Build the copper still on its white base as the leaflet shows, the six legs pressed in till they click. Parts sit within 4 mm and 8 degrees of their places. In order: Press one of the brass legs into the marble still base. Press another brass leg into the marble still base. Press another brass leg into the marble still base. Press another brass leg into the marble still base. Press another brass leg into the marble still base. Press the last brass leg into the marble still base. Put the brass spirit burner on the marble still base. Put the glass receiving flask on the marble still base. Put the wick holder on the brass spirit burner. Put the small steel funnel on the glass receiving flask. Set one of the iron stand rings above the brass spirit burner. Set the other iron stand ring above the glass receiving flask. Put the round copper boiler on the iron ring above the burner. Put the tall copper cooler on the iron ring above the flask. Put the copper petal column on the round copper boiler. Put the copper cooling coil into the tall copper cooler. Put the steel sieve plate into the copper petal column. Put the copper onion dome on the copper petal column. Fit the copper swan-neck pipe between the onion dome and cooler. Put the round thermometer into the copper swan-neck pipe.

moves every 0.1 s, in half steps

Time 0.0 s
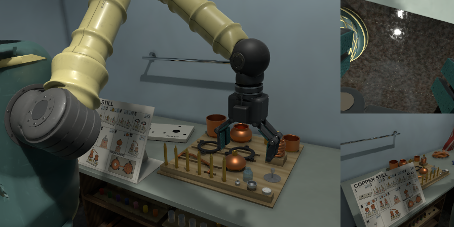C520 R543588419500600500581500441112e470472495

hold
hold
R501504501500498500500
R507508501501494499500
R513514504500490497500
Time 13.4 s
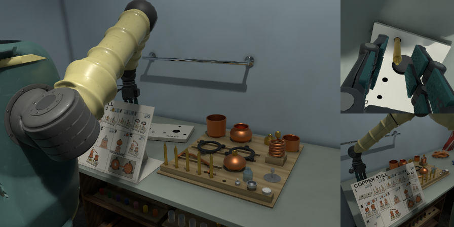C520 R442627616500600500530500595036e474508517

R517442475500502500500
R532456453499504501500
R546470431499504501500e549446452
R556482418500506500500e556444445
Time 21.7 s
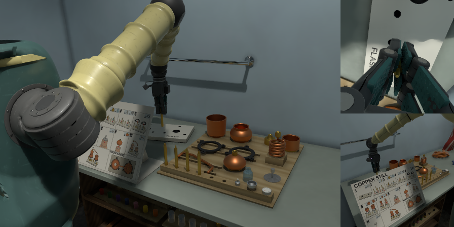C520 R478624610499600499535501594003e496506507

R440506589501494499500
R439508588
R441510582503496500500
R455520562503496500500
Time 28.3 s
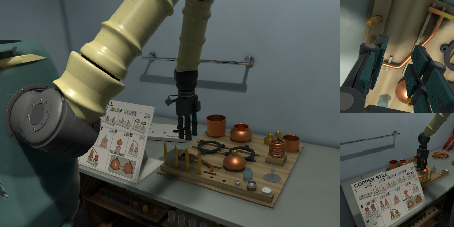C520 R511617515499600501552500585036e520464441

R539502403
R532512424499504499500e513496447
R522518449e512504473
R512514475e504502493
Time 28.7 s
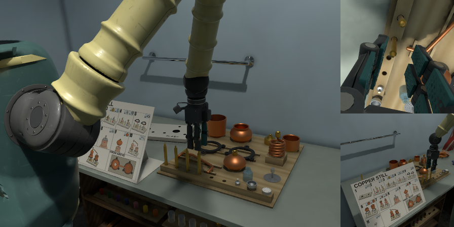C520 R517619498499600501555500584036e524463429

Re499500501
hold
hold
R497518500
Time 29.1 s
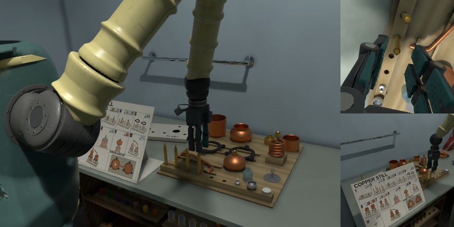C520 R519620497500600500555500584036e524463429

R497536500
R499544501
R499546501
R499540499
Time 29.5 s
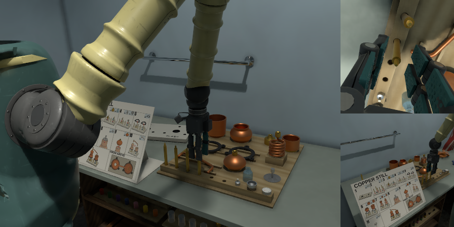C520 R518627497500600500555500584036e524466438

R500530500
R500516500
hold
hold
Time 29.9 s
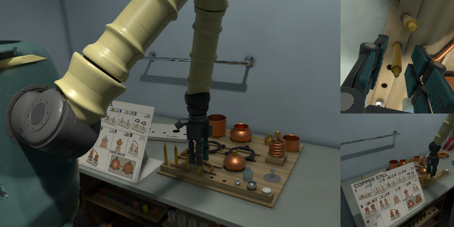C520 R518633497500600500555500584036e524468442

R497500500500500500464
hold
R500500500
hold
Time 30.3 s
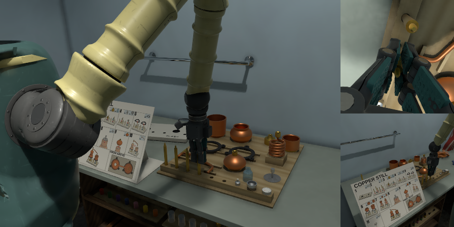C520 R518633497500600500555500584005e524468443

hold
hold
R499478501
R499454504
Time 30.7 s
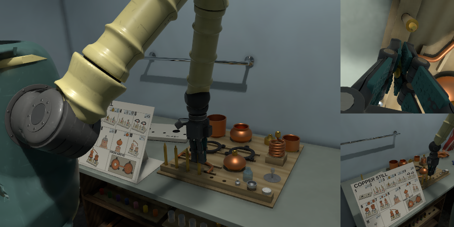C520 R518633497500600500555500584003e524467441

R501436514
R503432530501496501500
R501452558499492501500
R497476584499490501500
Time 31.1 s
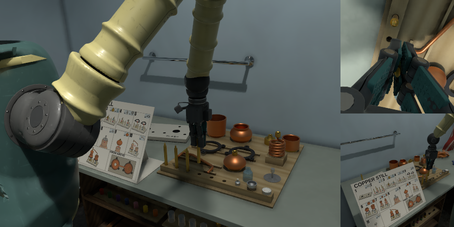C520 R518619503500600500552500585003e524464432

R486496601500490500500
R476504606501490499500e499528575
R468508601501490499500
R462508601503492500500
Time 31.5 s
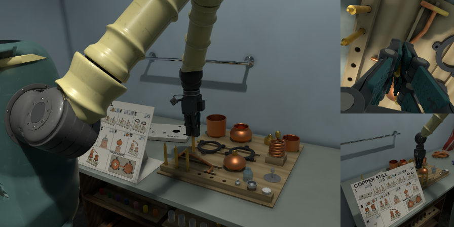C520 R514619525500600499546501589003e524470448

R459510601501494501500
R455508600500494500500
R452508597503492500500
R449508594503492500500
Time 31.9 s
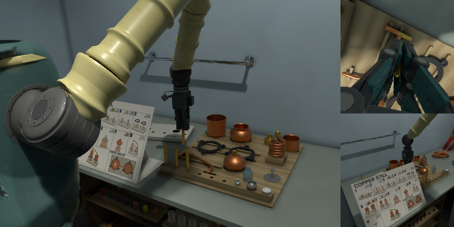C520 R505620545500600499542501591003e518477465

R448508593e472534569
R448508593501496499500
R448508593501494499500
R445508593501494501500
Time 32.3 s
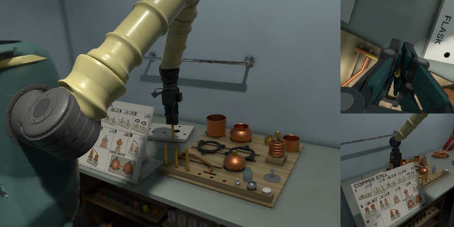C520 R494622565500600499538501593003e511484481

R443508592501496501500
R446508592501496499500
R443508592503494500500e459544563
R442508590e462548560
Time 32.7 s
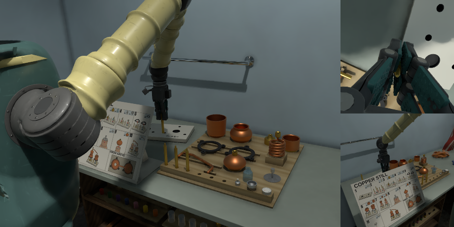C520 R480624588499600499533501594003e502494496

R443508586501496499500e457548559
R446512583501496499500e454550556
R458522564e460546547
R472528539503498500500
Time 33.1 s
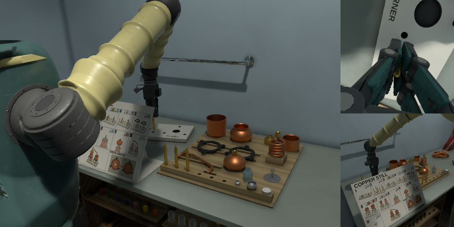C520 R469627606500600499531501595003e493505508

R487518518
hold
R501498499
hold
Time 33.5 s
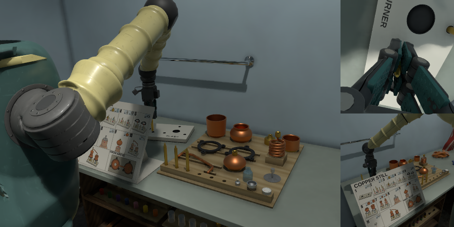C520 R467630608500600500531500595003e491507510

hold
R503502500
R503506500
R501514499
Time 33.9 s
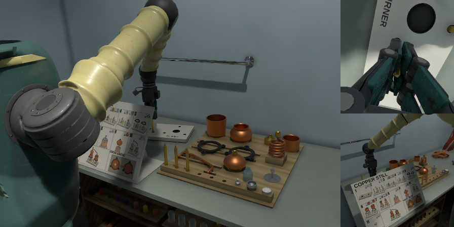C520 R467631608500600500531500595003e491507510

R500520500
R500522500
R500522500
R500522500
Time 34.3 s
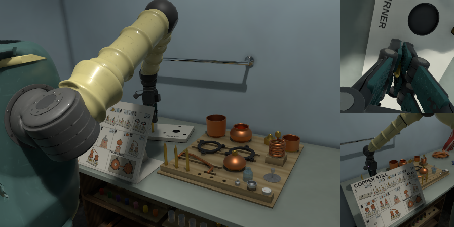C520 R467635608500600500531500595003e491510511

R500522500500500500500
R500524500
R500522500
R500510500
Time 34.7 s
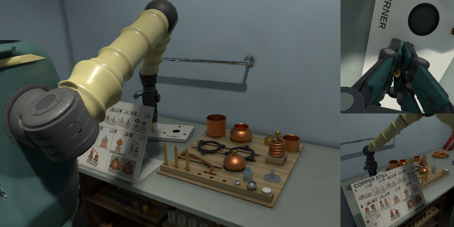C520 R467635608500600500531500595003e491510511

R500496500
R500494500
hold
hold
R501496501500500500524
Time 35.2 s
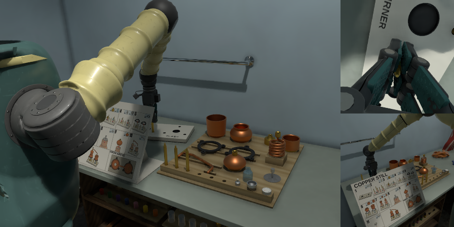C520 R467635608500600500531500595003e491509511

R501500501
hold
hold
hold
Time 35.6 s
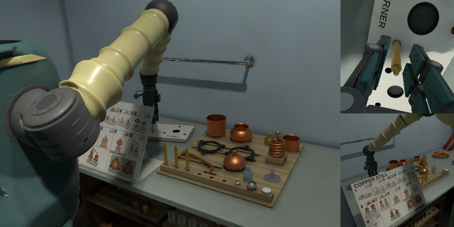C520 R468635608500600500531500595030e491510511

hold
hold
R499478499
R499454499500500500506
R501438499
